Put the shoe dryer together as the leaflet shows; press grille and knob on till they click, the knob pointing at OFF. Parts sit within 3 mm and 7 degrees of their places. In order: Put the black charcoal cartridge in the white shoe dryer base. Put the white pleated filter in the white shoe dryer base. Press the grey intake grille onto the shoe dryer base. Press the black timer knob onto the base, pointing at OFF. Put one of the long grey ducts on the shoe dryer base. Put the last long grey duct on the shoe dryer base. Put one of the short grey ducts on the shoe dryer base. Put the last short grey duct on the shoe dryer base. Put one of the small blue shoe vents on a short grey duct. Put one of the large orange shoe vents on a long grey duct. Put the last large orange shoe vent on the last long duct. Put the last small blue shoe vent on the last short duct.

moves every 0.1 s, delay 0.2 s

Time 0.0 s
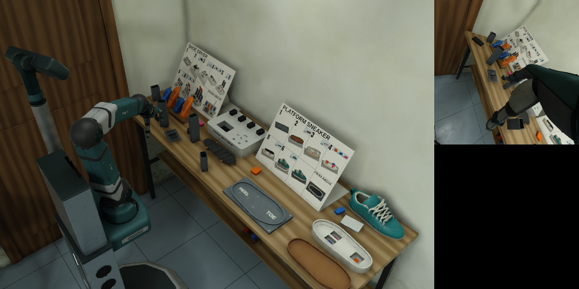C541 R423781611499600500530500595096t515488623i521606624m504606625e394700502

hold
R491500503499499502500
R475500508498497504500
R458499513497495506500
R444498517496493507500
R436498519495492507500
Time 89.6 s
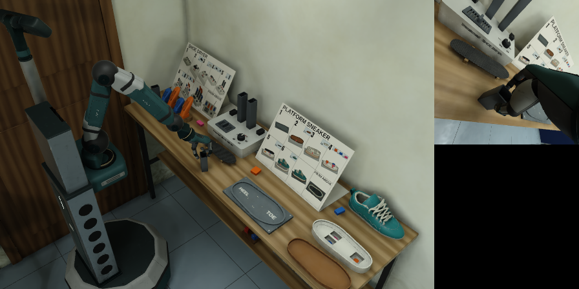C541 R476820607504599487596500528024t515520624i515574625m507544574e389703595

hold
Rt500505500i500495500
Rt500504500i500495500
Rt500504500i500495500
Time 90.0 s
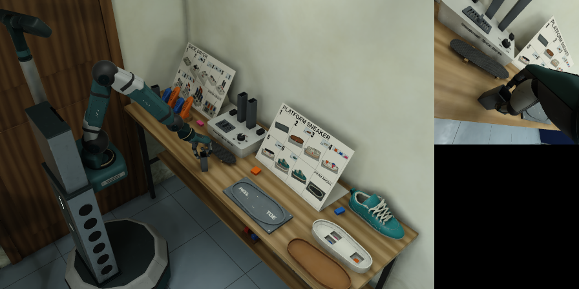C541 R477820607504599487596500528018t515524624i515570625m507544574e389703595

Rt500499500i500499500
Rt500502499i500497499m500500499
Rm500500498
R500500500503504500500t500505499i500496499m500500497
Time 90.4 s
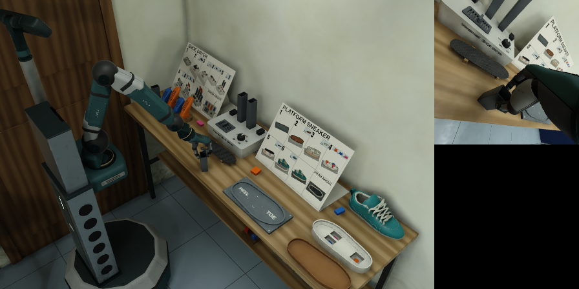C541 R477820607504599487596500528016t515524624i515568626m507544574e389703595

R501500499507511501500
R501501497513519502500t501504500i501497500
R501501496518526502500m500499499
R499501496521530500500
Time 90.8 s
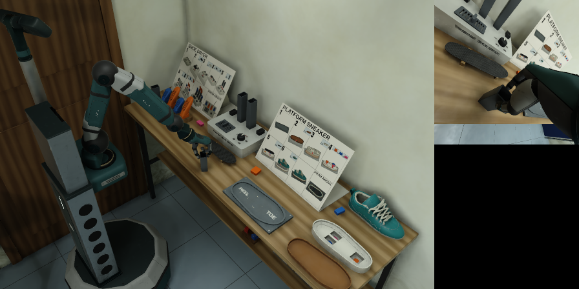C541 R477820607501600497599499514015t515525624i515568625m507544571e389703594

R498501495522531498500
R498502495523529495500
R498502496522527493500
R497503497520523492500
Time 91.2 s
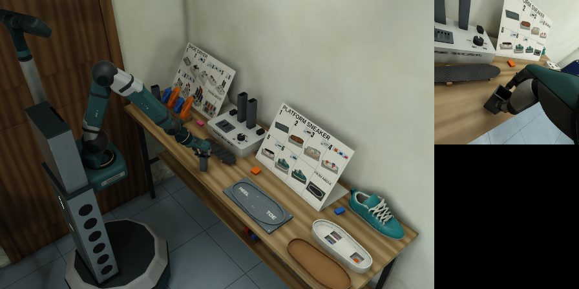C541 R476821606509596527596499471015t515526625i515568626m507543571e389702593

R497502497516517492500
R498501498510510495500
R499501499504504498500
hold
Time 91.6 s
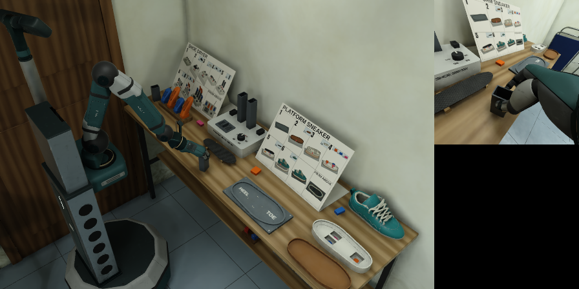C541 R476821606527586544585500448015t516526625i515568626m507543571e389703593

hold
Rt500502499i500497499
R500499500t500501500i500499500
Rt500499500i500501500
Rt500497500i500504500
R501494500t500495500i500505500
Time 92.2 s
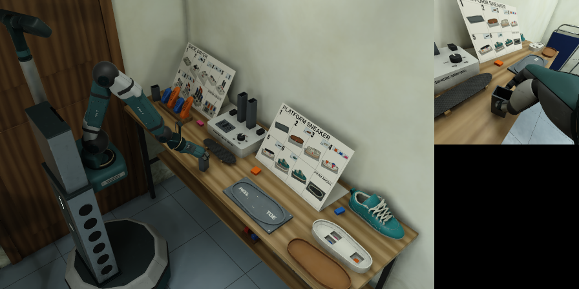C541 R476821606527586544585500447016t516525625i515568626m507543571e389703593

R501486500498498501500t500486500i500515500m500500502
R501484501490490504500t500488500i500512500m500500503
R503486503481480508500
R504491505474470510500m499500502
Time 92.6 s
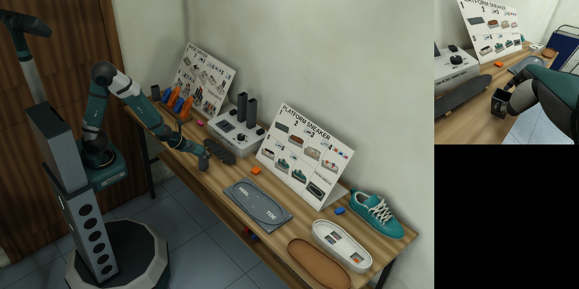C541 R476817606525587542586500449030t516515625i515579626m507543572e385701593

R503495505471464509500
R502497505470461504500
R501499506471459500500
R499500506471459495500
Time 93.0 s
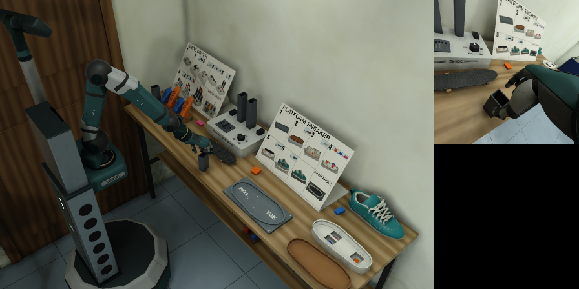C541 R476815606502599513600499491038t515510625i515583626m506543574e384701594

R497501505472460491500
R495502505472462486500
R494504505473465483500
R495508503477472482500
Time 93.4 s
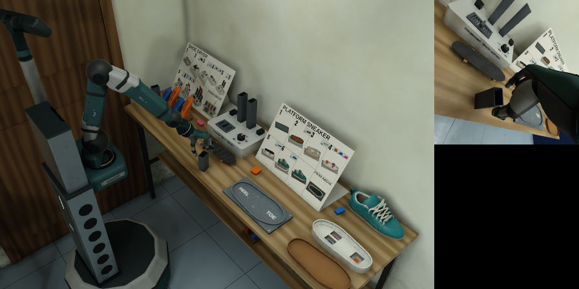C541 R476815606515596475588499548038t515510625i515583626m506543574e383701595

R496512502483480485500
R498514501491490491500
R499514501
R500509501
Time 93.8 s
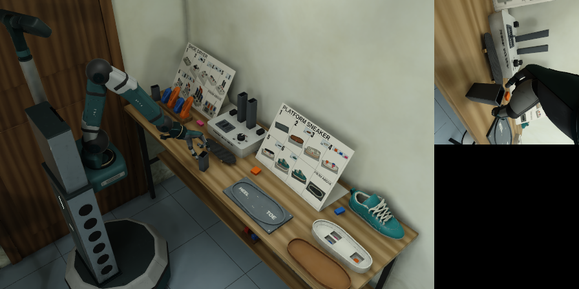C541 R476818607547578459565500576038t515510625i515583626m506543574e386702596

R500503501500500500500
R500500500
hold
Rt500505500i500496500
